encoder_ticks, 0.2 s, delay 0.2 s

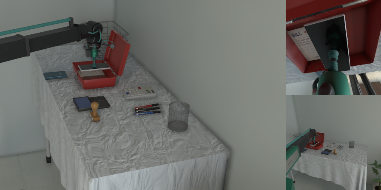R joints -69 91 253 251 0 -91 25, 406 918 75, 0 0 -100, 70 -72 0, 0. Torso joints 524. Camera 1355 -732 815, -35 84 -43, 92 40 4
1265,3083,253,251,2046,1014,2330,0,524

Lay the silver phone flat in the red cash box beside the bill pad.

1264,3050,253,251,2046,1047,2331,0,524
